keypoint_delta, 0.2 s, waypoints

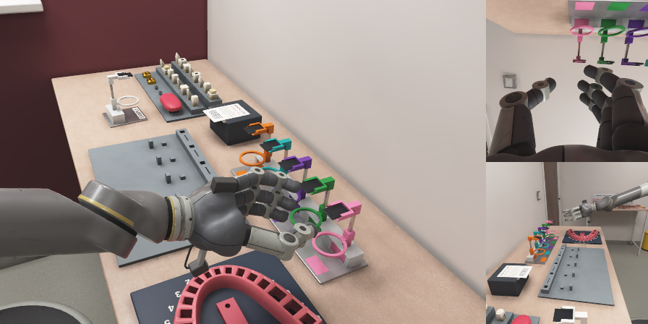R 97 417 473, 90 26 36, -37 0 93, 40, tips 0 -33 176, 30 39 178, 0 31 178, -30 39 178. Base. Camera 1463, 2 56 83, 100 -4 0

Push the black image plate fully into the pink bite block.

R479479489498500506501500497t500500500i500500500m500500500r500500500 B500500500
